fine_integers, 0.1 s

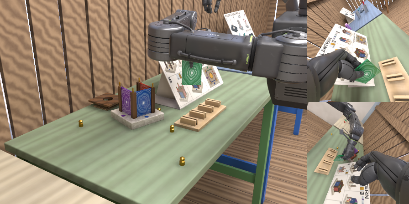R 422 -319 383, 0 0 -100, 45 89 0, 21, tips 12 23 104, 20 56 105, 6 56 105, -8 33 55, -18 33 50. L 445 -158 193, -4 1 -100, -27 96 2, 1, tips 13 -30 104, 20 -44 106, 6 -43 106, -8 -35 49, -18 -34 44. Base. Camera 30 973 502, 43 -83 -36, -89 -46 -1
42243,-31917,38299,7306,30553,7,2067,1235,2259,10442,2012,5566,10548,582,5605,10519,-802,3329,5520,-1810,3285,5043,44519,-15820,19284,4176,-30745,-287,129,1300,-2986,10449,2020,-4406,10578,551,-4343,10562,-829,-3484,4915,-1797,-3403,4444,0,0,0

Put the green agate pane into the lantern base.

42228,-31921,38300,7306,30549,-14,2081,1221,2245,10442,2010,5563,10546,581,5608,10516,-807,3331,5530,-1793,3281,5090,48352,-12705,20810,6930,-30082,-31,57,1375,-3770,10222,1927,-4056,10458,504,-3920,10361,-836,-3496,4904,-1798,-3503,4344,-1,-1,0
